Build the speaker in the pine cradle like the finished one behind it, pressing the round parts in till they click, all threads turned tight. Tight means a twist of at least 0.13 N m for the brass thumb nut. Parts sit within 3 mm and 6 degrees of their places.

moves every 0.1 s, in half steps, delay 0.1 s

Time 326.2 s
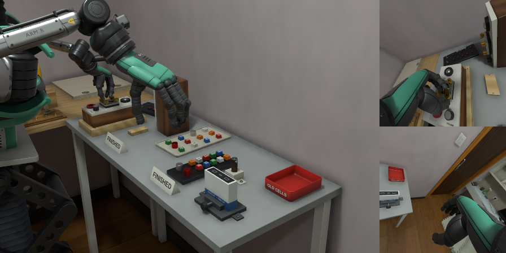C522 R487573443500600500598500480060t515509624i521584625m504584625r488585622l473587609e392542406 L422626641501600499471500404024t515473624i524433625m506433625r490460566l479461559e330561642

L501500502499394503500
L501498502499396503500
L501502497498400504500e587504504
L501502497499408503500e576476502
L503498501499440503500
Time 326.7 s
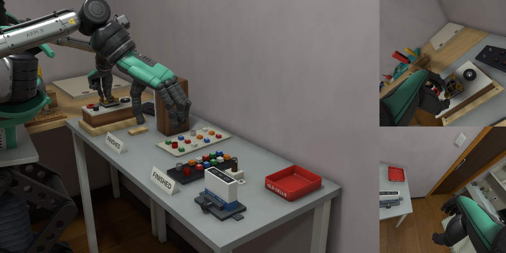C522 R487573443500600500598500480060t515509624i521584625m504584625r488585622l473587609e392542406 L423626641501600500560499420024t515473624i524433625m506433625r490460566l479461559e356566646

L500496500499476503500
Le503494501
hold
L500500500
hold
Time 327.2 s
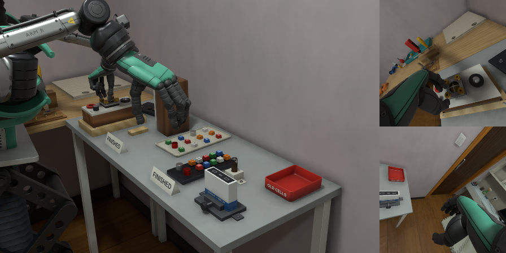C522 R487573443500600500598500480060t515509624i521584625m504584625r488585622l473587609e392542406 L423626641500600500574500433024t515473624i524433625m506433625r490460566l479461559e362562646

L500506500
L498512501
L498516501
L500516500t500498500i500502500m500502500
L498512501t500496500i500504500m500505500
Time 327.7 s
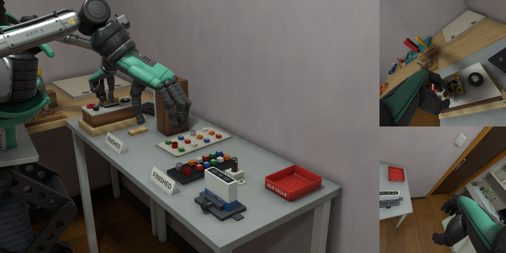C522 R487573443500600500598500480060t515509624i521584625m504584625r488585622l473587609e392542406 L423629641500600500574500433024t515473624i524433625m506433625r490460566l479461559e362563646

Lt500496500i500504500
Lt500496500i500505500m500505500
Lt500496500i500505500m500505500
Li500505500m501505500
L500498500500504500500t500501500i500505500m501500500
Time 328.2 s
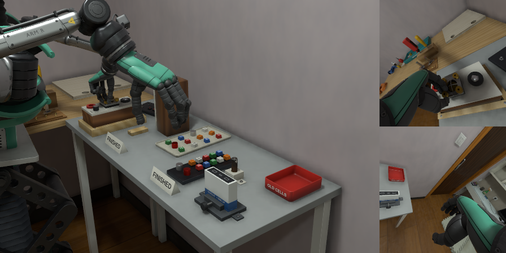C522 R487573443500600500598500480060t515509624i521584625m504584625r488585622l473587609e392542406 L422630641500600500574500433013t515468624i524440625m506440626r490460566l479461559e362564646

L500500500500540500500t500499500i500501500m500501500
L497500499499582498500t501494498i499502499m499503498
L497500499499604498500t501488496i499503498m499507497r500500497l500500498
L497498499500608500500t501484495i499506498m500507497l501500497
L497498499500608500500t500486496i499506498r500500497
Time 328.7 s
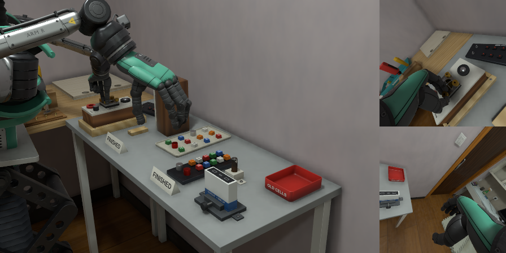C522 R488573443500600500598500480060t515509624i521584625m504584625r488585622l473587609e392542406 L422630641500600499523499403009t516466624i524442625m506442625r490460564l479461558e352562646

L498498501499608498500r500500497l501499497
L498498501499610498500t499488496r500500497
L500498500501610497500l500500498
L500498500501604497500r500500497l500500498e414492461
L497498499499598498500
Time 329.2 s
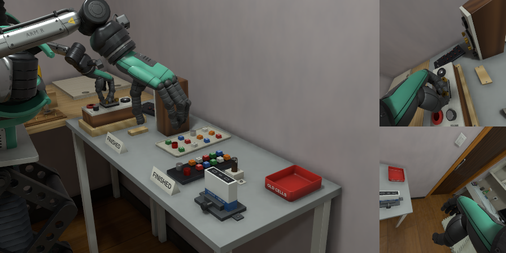C522 R487573443500600500598500480060t515509624i521584625m504584625r488585622l473587609e392542406 L422630641499600500431499428008t516465624i524442625m506442625r490460560l479460554e325559639

L498498501499590498500t498488496r500499497l500499498
L498498501498582497500
L500498500498576497500
L501498502499576498500r500499499l500499499
L501498502499578498500
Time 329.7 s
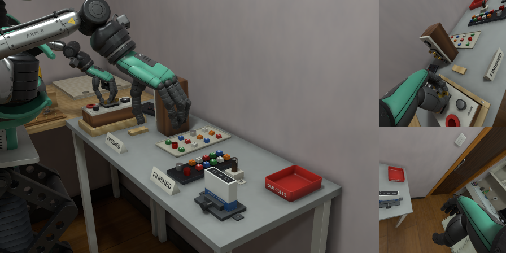C522 R487573443500600500598500480060t515509624i521584625m504584625r488585622l473587609e392543406 L421630642499600500400499497008t515465624i524442625m506441625r490459557l479459552e316558634

L501498502499580498500
L501498502499590498500m499507497r499499499
L500498500500602500500
L502498499500608500500e584510535
L503498501500610500500
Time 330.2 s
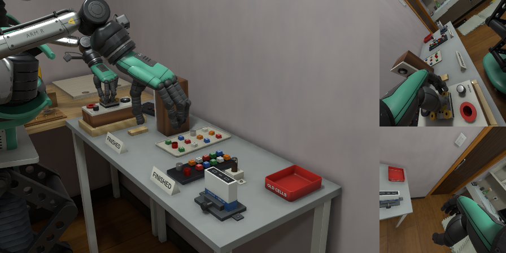C522 R487573443500600500598500480060t515509624i521584625m504584625r488585622l473587609e392543406 L422630642500600500430500572008t515465624i524442625m505441625r490458556l478459551e326560640

L503498501500610500500e596504525
L502498499500610500500
L502498499500610500500
L502500499501610502500e591496507
L502498499501610502500
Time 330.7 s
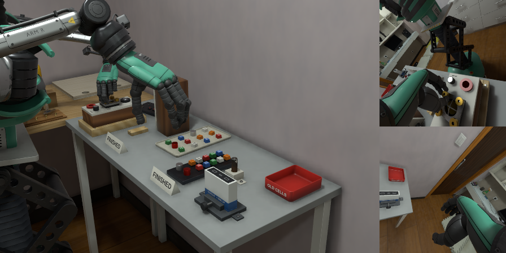C522 R487573444500600500598500480060t515509624i521584625m504584625r488585622l473587609e392542406 L422630642501600499523501597008t515465624i524442625m505442625r490458556l478459551e350562646

L500498500503604501500t499490497i499504498m500504498
L500498500503570501500t500496499i500502499m500502499
L500498500501530502500t500501500i500499500m500499500
Lt500501500i500499500m500499500
Lt499502500i500498500m500498500
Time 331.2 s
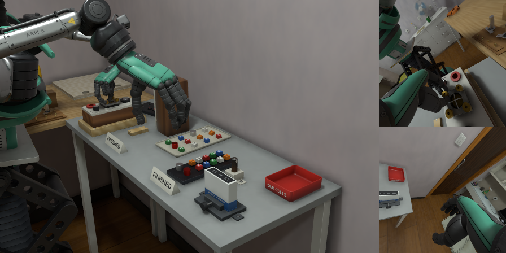C522 R488573443500600500598500480060t515509624i521584625m504584625r488585622l473587609e392542406 L422630642500600499575500566011t516467624i524441625m505441625r490458556l478459551e364561646

Lt499502500i500498500m500498500
Lt499505500i500494500m500494500r500500501l500500501
Lr500501502
Lt500503500m501496500r500502506l501502505
L499492498i500498500r500500505l500501503
L499480498r500501503
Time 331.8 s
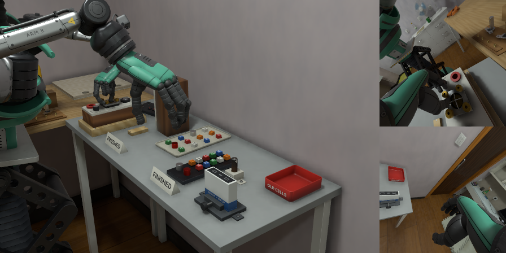C522 R487573443500600500598500480060t515509624i521584625m504584625r488585622l473587609e392542406 L422630642500600500575500566022t515472624i524435625m505434625r490459559l478459553e364561646

L500478500502476499500t500501500r500500502l501502503
L501488502502434499500r500500502l501502503e463494503
L498496501500402500500r500500502e442498503
L497498502498392501500r500500502l500500502
L496500501498390501500r500500502
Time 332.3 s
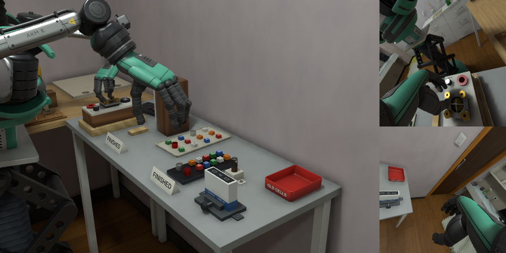C522 R488573443500600500598500480060t515509624i521584625m504584625r488585622l473587609e392543406 L422626642500600501542499591024t515473624i524434625m506434625r490459564l479462558e357560646

L497500499500390500500r500500502
L499498498499390498500
L499498498499390498500
L499500498500390500500
L499500498502390499500
